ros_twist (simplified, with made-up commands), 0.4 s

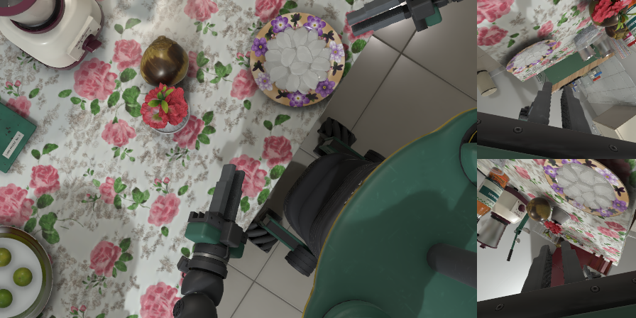R 389 -257 168, 51 79 -34, -72 18 -67, 16. L 395 106 175, 38 -86 -34, 73 5 68, 16. Base. Camera 369 111 1324, 3 -3 -100, -79 -62 -1

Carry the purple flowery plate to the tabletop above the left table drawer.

right_twist: {linear: {x: -0.052, y: -0.039, z: -0.120}, angular: {x: -0.66, y: -0.50, z: 0.25}}
right_gripper: {position: 0.016}
left_twist: {linear: {x: -0.012, y: -0.218, z: -0.135}, angular: {x: 0.54, y: -0.58, z: -0.38}}
left_gripper: {position: 0.016}
cmd_vel: {linear: {x: 0.000, y: 0.000}, angular: {z: 0.000}}
